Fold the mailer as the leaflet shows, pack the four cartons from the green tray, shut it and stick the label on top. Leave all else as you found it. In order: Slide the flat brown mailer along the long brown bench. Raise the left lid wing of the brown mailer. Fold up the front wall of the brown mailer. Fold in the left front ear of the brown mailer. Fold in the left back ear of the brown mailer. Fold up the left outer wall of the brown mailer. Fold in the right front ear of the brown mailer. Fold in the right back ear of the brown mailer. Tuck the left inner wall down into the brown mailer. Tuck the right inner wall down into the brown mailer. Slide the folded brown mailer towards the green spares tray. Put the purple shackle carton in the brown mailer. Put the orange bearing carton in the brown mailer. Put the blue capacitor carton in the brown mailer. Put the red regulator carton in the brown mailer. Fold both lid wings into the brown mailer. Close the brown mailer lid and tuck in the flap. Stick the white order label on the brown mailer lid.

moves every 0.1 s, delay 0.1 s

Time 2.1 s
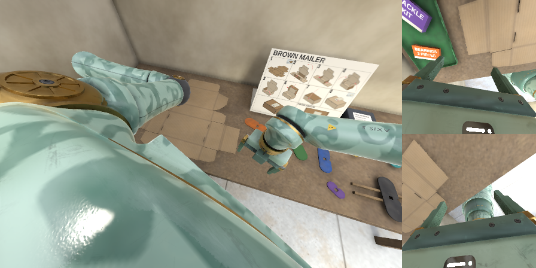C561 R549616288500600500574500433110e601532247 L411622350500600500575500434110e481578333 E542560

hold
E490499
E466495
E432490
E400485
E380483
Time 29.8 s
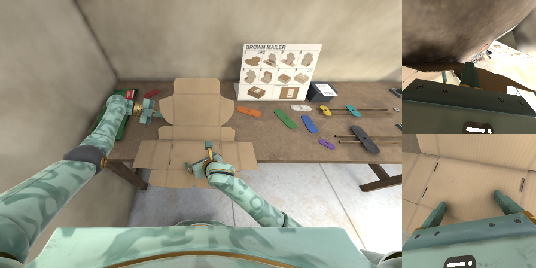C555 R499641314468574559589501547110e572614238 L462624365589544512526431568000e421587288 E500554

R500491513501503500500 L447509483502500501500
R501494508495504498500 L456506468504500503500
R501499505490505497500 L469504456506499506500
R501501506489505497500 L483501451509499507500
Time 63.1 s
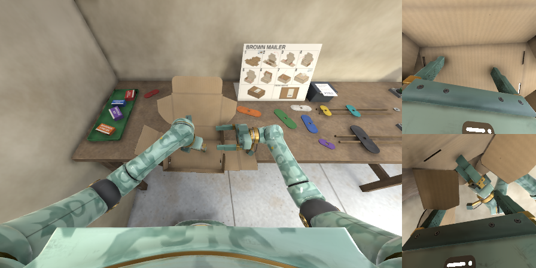C555 R517618329401512502495476403110e583608255 L491641330509595530595500470109e431604269 E500554

R499510479501500500500
R500511488505500500500
R500511495508499499500
R500509498506499499500
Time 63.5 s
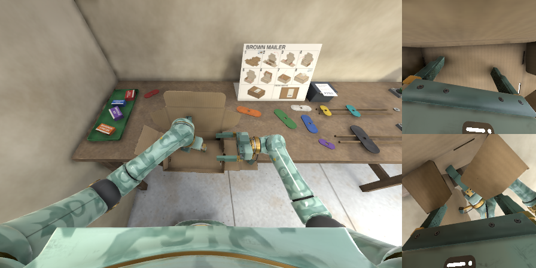C554 R517621319401512503495485401110e584611246 L491641330509595531595500470109e431604269 E500554

hold
hold
hold
R500507501500500499489
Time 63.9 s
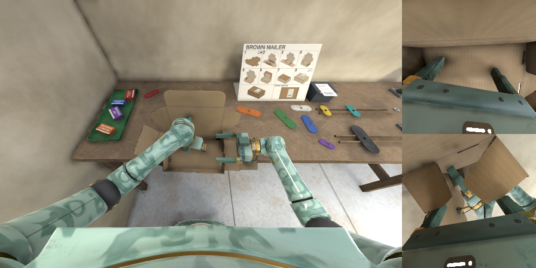C554 R517621318401512503495490401110e583611245 L491641330509595531595500470109e431604269 E500554

R500507502500500499482
R499508503e494501502
R498508503500499500493e493502502
R498508503
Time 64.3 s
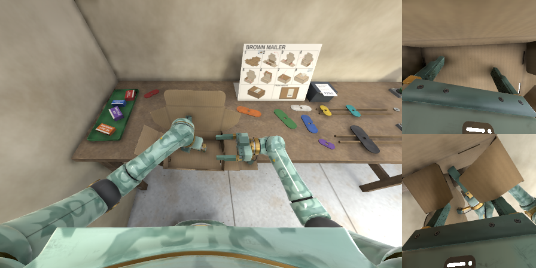C554 R517622319401512504495489401091e583611246 L491641330509595531595500470109e431604269 E500554

R497508503501500499494
R496509503502500499500
R495509502502500499493
R494510502502499499500
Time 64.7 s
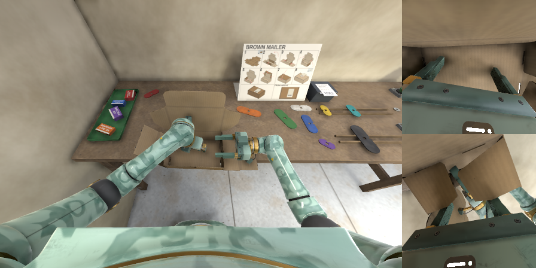C554 R516622320401512504495491401077e581611247 L491641330509595531595500470109e431604269 E500554

R494509501502499499494
R495510502503500499500
R494510501504500499494
R495510501505499499500
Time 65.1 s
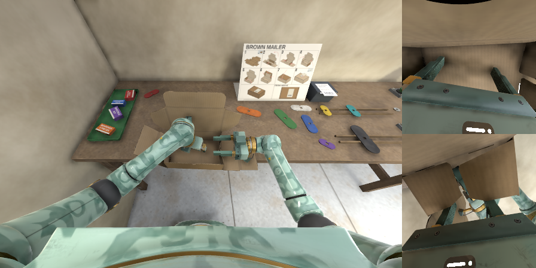C555 R514623321401512504495496400062e579611247 L491641330509595530595500470109e431604269 E500554

R496510501504499499500
R497509500503500499500
hold
hold
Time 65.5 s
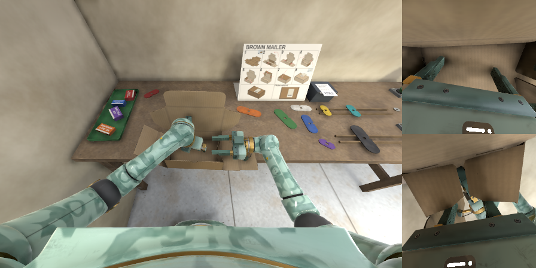C554 R513624322401512505495502400056e577612248 L491641330509595531595500470109e431604269 E500554

hold
R499508499500499500503 L501485499499500500481
R499508499501499500505 L501459499499500500461
L501438501e513491515
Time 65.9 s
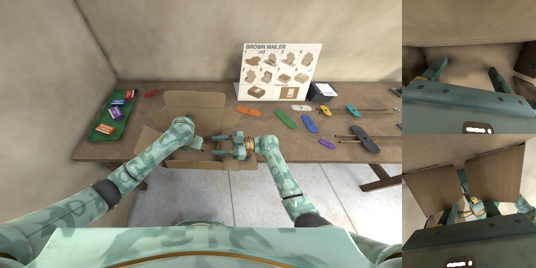C555 R512623322401512505495502400059e577612247 L491636330509595530595501469081e432604269 E500554

R500508498500500499504 L501437502499499500490e516487520
L506440512e512475535
L512446524e501457550
L517457537e501449551
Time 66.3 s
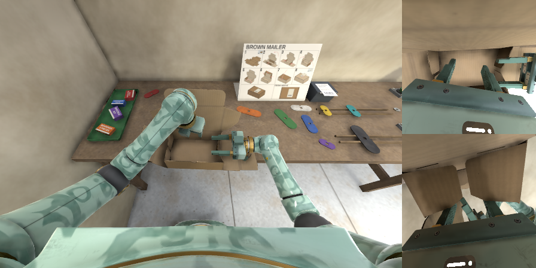C555 R512623322401512505495502400061e577612248 L492614332509595530595501470060e437598278 E500554

L520471547500500499500e515457538
L516496551e523476519
L510516550500501499500
L503521536
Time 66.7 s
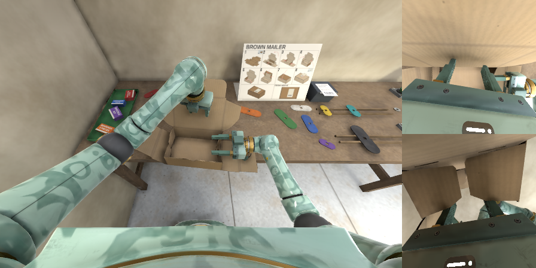C555 R512623322401512506495503400063e577612248 L499604352508595529596501470060e442582294 E500554

L498514515501500499483
L485502484502500496500
L470495459502501494476
L458493450501501493500
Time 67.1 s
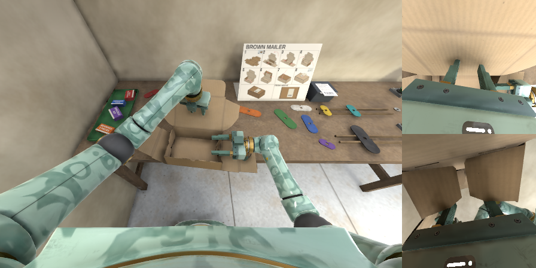C555 R512623322401512506495503400061e577612247 L498607355510595530595499470042e442582294 E500554

L453495453500501492491
L447499462499502491500
R500508498 L440502470500502491492e440514458
L437503475500502490500e444511451
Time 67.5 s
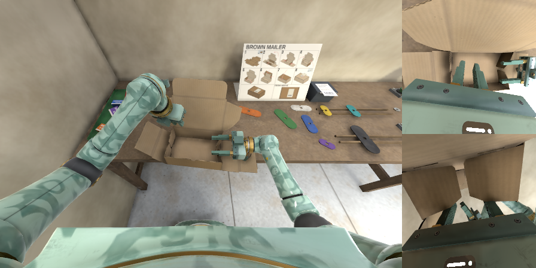C555 R512623322401512505495503400061e577612247 L476605335523592531594488468011e418592281 E500554

L437504477500502490500e449507446
L436504483500502488500e456504443
L435504489501502485509e466502443
L435507495501503482500e477503449
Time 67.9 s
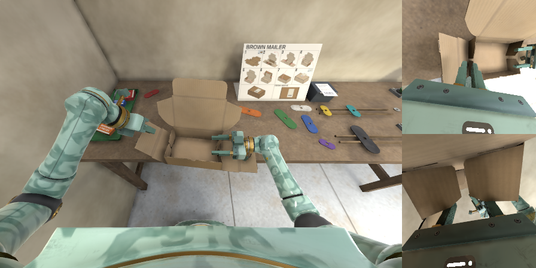C555 R512623322401512505495503400061e577612247 L453606328536588531590475465012e398595260 E500554

L439512500502503480528e490506460
L451528506503503476500e508514474
L467542510503504473510e522518490
L486551510502503476500e528518503
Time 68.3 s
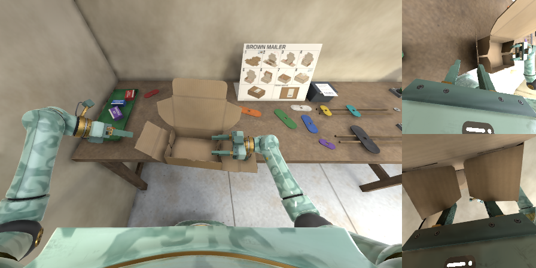C555 R512623322401512505495502400061e578612248 L427614328565569531575447459050e393598243 E500554

L500549508502502482500e527515509
L505532504501501491500e518510507
hold
hold
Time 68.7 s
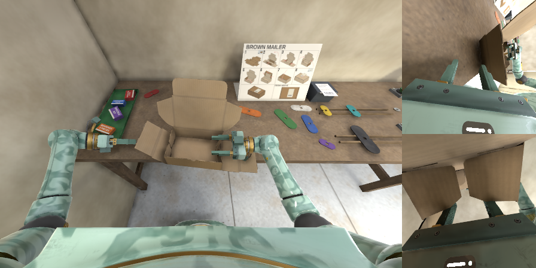C555 R512623322401512505495502400061e577612247 L425630331580552530559433455050e403604245 E500554

hold
hold
R500508498500500499504 L516501512500504500500
R500508498500500499505 L532499521500508500506
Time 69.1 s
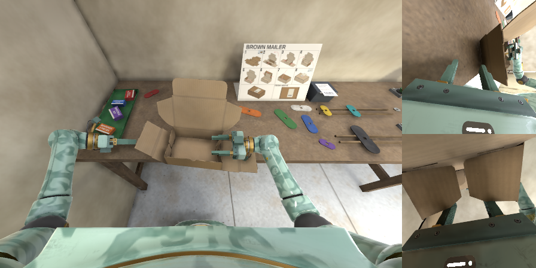C555 R512623322401512505495502400061e577612248 L426630331580552529560434455050e403604245 E500554

R500508498 L540485518
R501508497500499500504 L540470506499502500510
L542464498500501500500e508504500
L545468498500500500507e512505501
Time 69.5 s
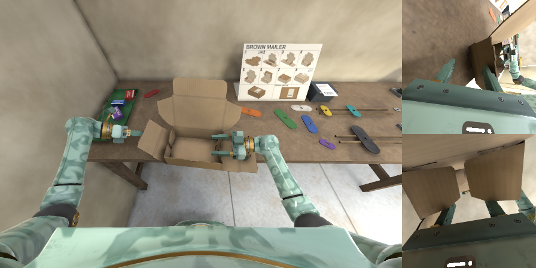C555 R512623322401512505495502400066e577612247 L440624336582553524557433452063e407604252 E500554

L548478498500499501500e517507501
L547489498500498502500e521509500
L541502497501497505500e523511497
L533512498501495509500e524511493
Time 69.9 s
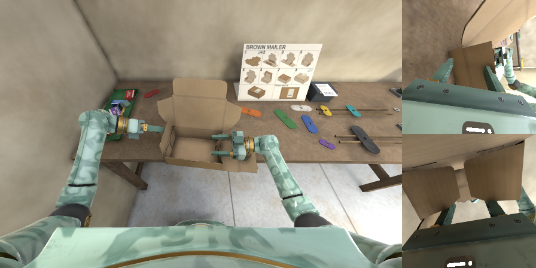C555 R512623322401512505495502400066e577612247 L461615335580555525560435453070e413606253 E500554

L524519499501493511500
R501508497501500499500 L517522499501492513494
L511523499502491515500
L507521500502490516493
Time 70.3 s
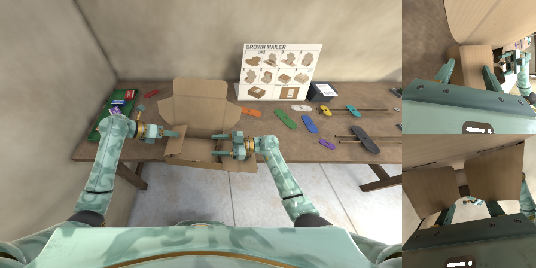C555 R512623322401512505495502400066e577612247 L470622335567567534574447458065e422610250 E500554

L505520500502490516500
L503520500502490517491
L500522500502489517500
L500523500501490517491
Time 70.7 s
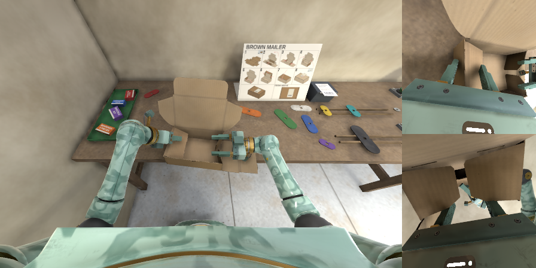C555 R512623321401512505495502400067e578612247 L472630335544578545590468469049e429613246 E500554

L497519500501491516500
L498516499501492515495
R500508498 L495510500501493517500
L494505500501494518494
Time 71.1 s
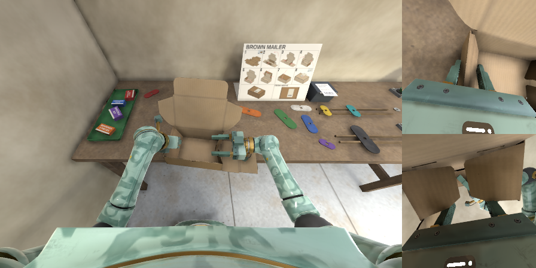C555 R512623321401512505495502400067e577612247 L471636335518584552598490481037e435614243 E500554

L493500501502495519495
L493499500502496517468
L493500500501497510500
L494500501500499502500
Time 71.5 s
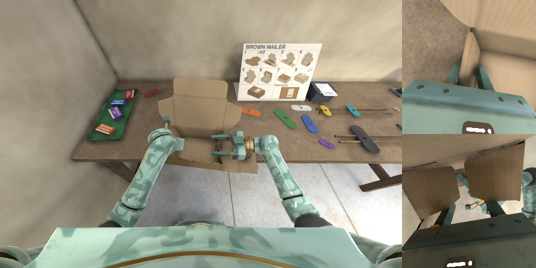C555 R512623321401512505495502400066e577612247 L469636334495584554598513488034e440614244 E500554

L496502501499499497500
L498502501499499495500
L500501501499499493500
L499501501499499494500
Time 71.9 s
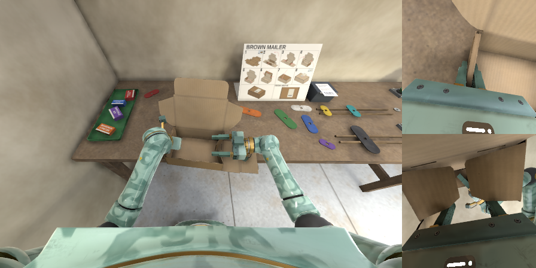C555 R512623321401512505495502400068e578612247 L468636334503585553599504488010e440614243 E500554

hold
R500508498 L499500501500499500500
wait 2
L499504501500500500508
L499507502
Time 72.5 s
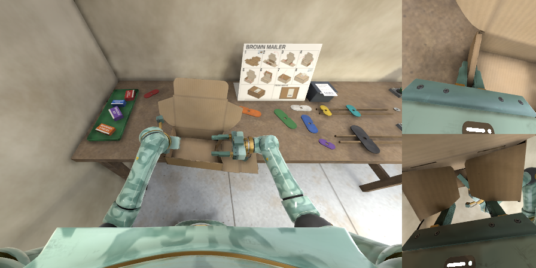C555 R512623321401512505495502400067e577612247 L468636334506585553599500488009e439614242 E500554

L499510502
L500510501500500500508
L500511501
L500513502
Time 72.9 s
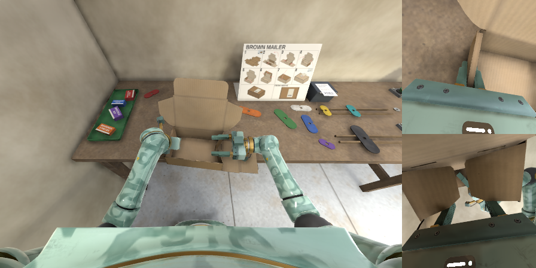C555 R512623321401512505495502400066e577612247 L468637335506585553599500488010e438614243 E500554

L500515502
L500517502
L500517503
hold
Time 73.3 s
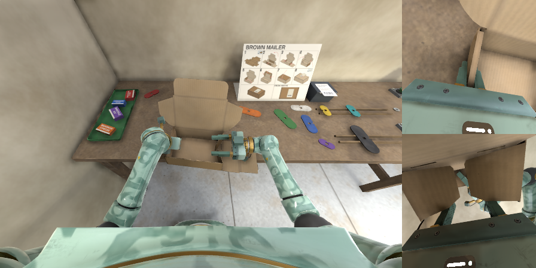C554 R512623322401512505495502400066e577612248 L468638335506586551599500488010e439614244 E500554

hold
R513496495502499497497 L500512504503500499490
R528486491505500494473e523497487 L500509503
R541484489512501488500e530495480 L501506503
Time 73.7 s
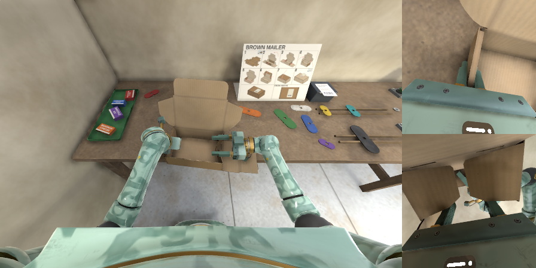C554 R514623321401513505495502400062e579612247 L468638335506586550599500488009e439614244 E500554

R544490487519502482480 L501503503
R544500481522503479500
R542507476522503478496e520493458 L501502503
R532512477522503477500e506497457
